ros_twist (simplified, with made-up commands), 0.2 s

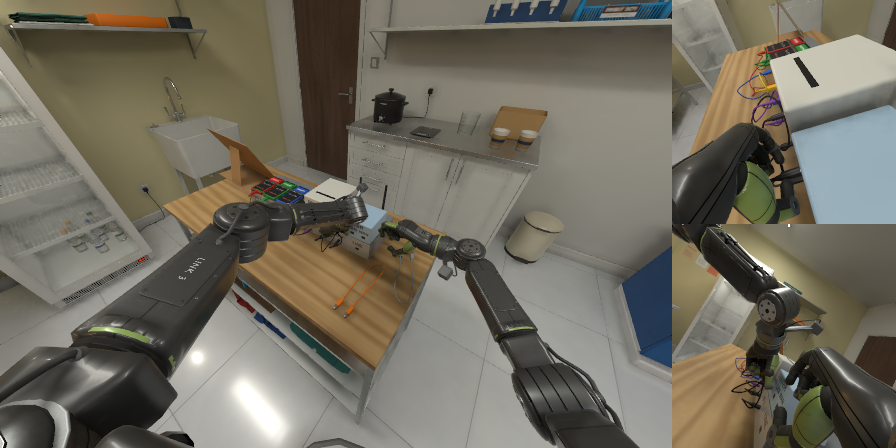R 618 17 156, 15 71 -69, 33 62 71, 17, tips 17 24 106, 17 70 108, 6 43 75, -10 41 66, -21 40 59. L 693 180 97, 36 -14 -92, -22 -97 6, 11, tips 18 -28 106, 18 -65 108, 6 -44 74, -10 -40 66, -22 -39 59. Base. Head 16 39. Camera 108 23 628, 75 21 -63, 27 -96 0

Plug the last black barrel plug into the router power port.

right_twist: {linear: {x: 0.000, y: 0.000, z: 0.000}, angular: {x: 0.00, y: 0.00, z: 0.00}}
right_gripper: {position: 0.017}
right_thumb: {thumb_x: 0.000, thumb_y: 0.000, thumb_z: 0.000}
right_index: {index_x: 0.000, index_y: 0.000, index_z: 0.000}
right_middle: {middle_x: 0.000, middle_y: 0.000, middle_z: 0.000}
right_ring: {ring_x: 0.000, ring_y: 0.000, ring_z: 0.000}
right_little: {little_x: 0.000, little_y: 0.000, little_z: 0.000}
left_twist: {linear: {x: 0.002, y: 0.000, z: -0.031}, angular: {x: 0.00, y: 0.00, z: 0.00}}
left_gripper: {position: 0.011}
left_thumb: {thumb_x: 0.000, thumb_y: 0.000, thumb_z: 0.000}
left_index: {index_x: 0.000, index_y: 0.000, index_z: 0.000}
left_middle: {middle_x: 0.000, middle_y: 0.000, middle_z: 0.000}
left_ring: {ring_x: 0.000, ring_y: 0.000, ring_z: 0.000}
left_little: {little_x: 0.000, little_y: 0.000, little_z: 0.000}
cmd_vel: {linear: {x: 0.000, y: 0.000}, angular: {z: 0.00}}
head: {pan: 0.00, tilt: 0.00}
